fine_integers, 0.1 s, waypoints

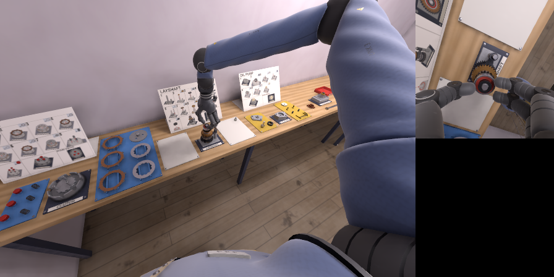R 772 -118 948, -3 -1 -100, -81 -59 3, 33, tips 0 -29 159, 15 27 161, -15 27 161. Camera 138 -18 1479, 70 -12 -71, -17 -99 0
77224,-11820,94767,27802,-14138,-296,3294,0,-2867,15892,1517,2675,16061,-1517,2680,16061

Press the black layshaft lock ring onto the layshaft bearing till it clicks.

77023,-11872,97513,27749,-14099,-312,5780,0,-4241,16790,1517,3975,16861,-1517,3980,16861
